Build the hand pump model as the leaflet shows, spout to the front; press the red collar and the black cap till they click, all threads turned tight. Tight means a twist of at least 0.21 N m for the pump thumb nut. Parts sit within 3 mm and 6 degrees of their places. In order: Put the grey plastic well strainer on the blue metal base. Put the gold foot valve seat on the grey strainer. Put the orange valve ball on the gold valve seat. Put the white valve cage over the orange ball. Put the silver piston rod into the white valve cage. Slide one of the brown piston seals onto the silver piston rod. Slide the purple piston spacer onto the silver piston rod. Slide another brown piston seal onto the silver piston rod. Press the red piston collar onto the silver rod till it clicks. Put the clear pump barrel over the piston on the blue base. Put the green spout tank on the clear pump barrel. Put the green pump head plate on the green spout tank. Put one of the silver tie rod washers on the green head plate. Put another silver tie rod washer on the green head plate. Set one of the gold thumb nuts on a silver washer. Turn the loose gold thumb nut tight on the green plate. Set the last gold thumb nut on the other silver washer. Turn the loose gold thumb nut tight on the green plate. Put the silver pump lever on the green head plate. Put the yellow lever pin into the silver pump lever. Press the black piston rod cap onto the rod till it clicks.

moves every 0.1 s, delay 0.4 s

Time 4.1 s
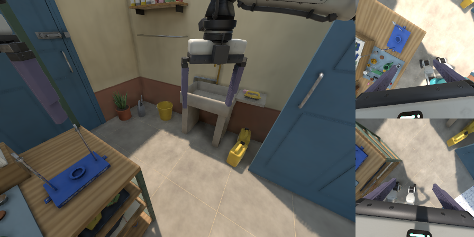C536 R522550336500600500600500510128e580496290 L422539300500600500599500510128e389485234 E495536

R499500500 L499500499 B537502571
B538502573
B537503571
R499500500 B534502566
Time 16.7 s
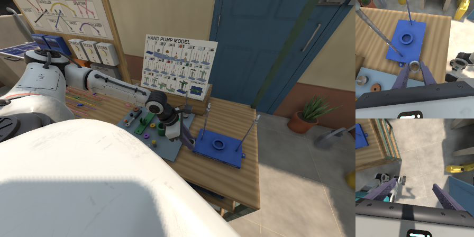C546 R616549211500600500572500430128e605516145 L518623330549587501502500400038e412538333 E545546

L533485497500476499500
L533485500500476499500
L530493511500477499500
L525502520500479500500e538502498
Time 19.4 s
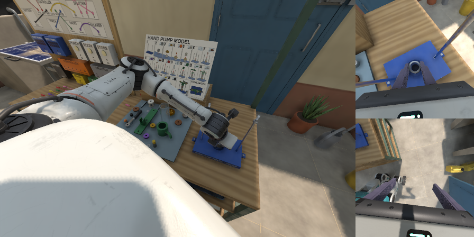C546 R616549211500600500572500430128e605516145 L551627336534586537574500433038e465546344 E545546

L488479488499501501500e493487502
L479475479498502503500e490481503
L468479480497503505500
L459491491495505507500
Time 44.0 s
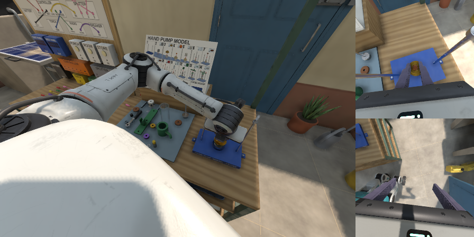C546 R616550211500600500572500430128e605516145 L551617337526587543585500447028e469543344 E545546

L489460487
L487452487
L485449489e491471501
L482448494
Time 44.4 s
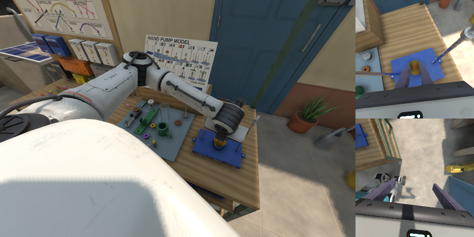C546 R616550211500600500572500430128e605516145 L550614335527587543585500447028e469542344 E545546

L480448498
L476452505
L471458514
L465469524
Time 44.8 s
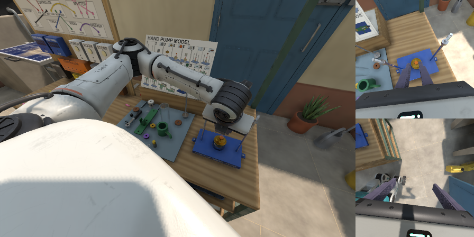C546 R616550211500600500572500430128e605516145 L546597331527586543585500447028e465532345 E545546

L462483533
L462495538500500501524
L463504540e446510488
L464509540
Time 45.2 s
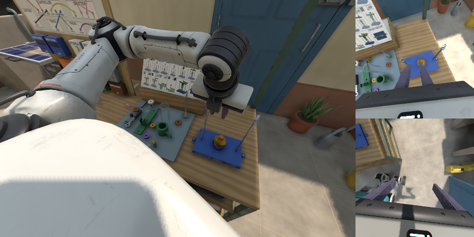C546 R616549211500600500572500430128e605516145 L534574332527586543585500447028e454523345 E545546

L464513540
L464517539
L464519538
L463521536
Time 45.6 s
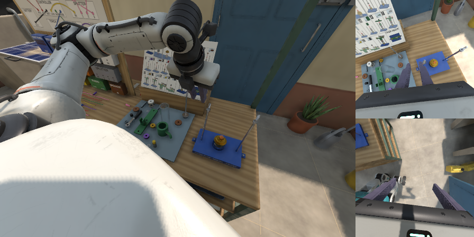C546 R616549211500600500572500430128e605516145 L518570347526587542585500447028e430527341 E545546

L463523534
L463524532
L463525532
L463527532
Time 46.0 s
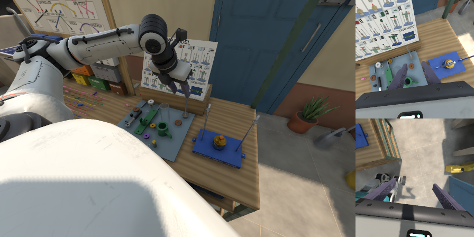C546 R616550211500600500572500430128e605516145 L502577364526587542585500447052e411533332 E545546

L463527531
L463528530
L464528531e492503490
Re501502501 L465529531e496504495
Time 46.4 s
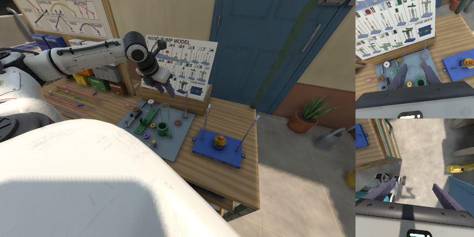C546 R616550211500600500572500430128e605516145 L486588379526587542585500447052e399536322 E545546

L467530531
L469531532
L471534531
L480532527
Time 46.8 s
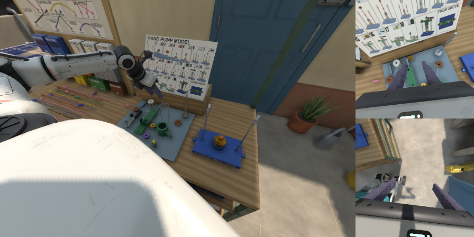C546 R616549211500600500572500430128e605516145 L470600392526587542585500447052e394536316 E545545

L491527520
L499518512
L502510505
L502505502
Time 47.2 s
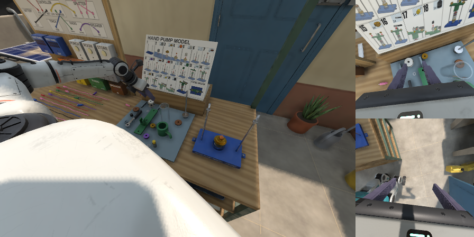C546 R616549211500600500572500430128e605516145 L456614406526587542585500447052e395537318 E545546

hold
L500501501
L500501500
hold
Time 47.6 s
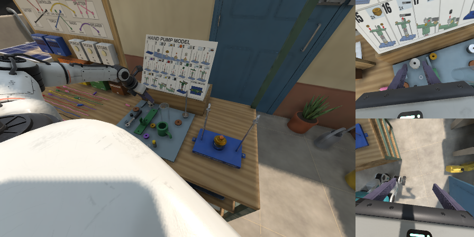C546 R616549211500600500572500430128e605516145 L454622412526587542585500447052e399538323 E545546

hold
hold
L502505503
L504510505
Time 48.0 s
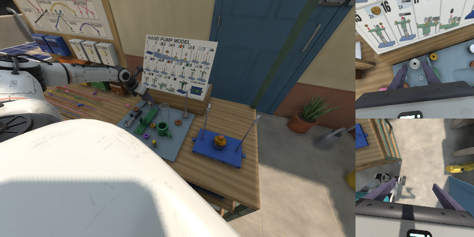C546 R616549211500600500572500430128e605516145 L454623412526587543585500447052e400538323 E545546

L504512505
L503510506
L503509504
L502507503
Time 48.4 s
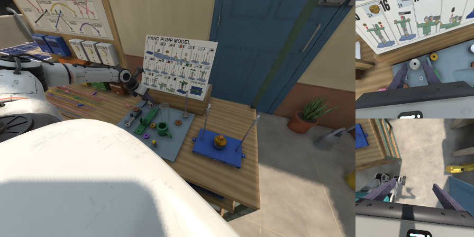C546 R616549211500600500572500430128e605516145 L454625413526587542585500447052e400538324 E545546

L501504502
hold
hold
L500500500500500500460
